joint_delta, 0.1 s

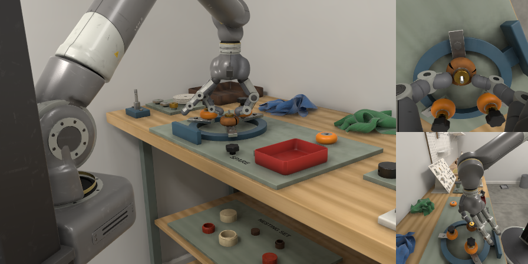R joints 20 37 19 79 -32 78 -131, 682 -68 76, -2 5 -100, -31 95 5, 30, tips 0 -28 158, 30 125 157, 0 25 160, -30 124 157. Torso joints 671. Base. Camera -459 -531 390, 86 43 -28, 43 -90 -6

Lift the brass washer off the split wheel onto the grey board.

R500499500501500499500490t500508500i500500500m500492500r500500500 B500500500
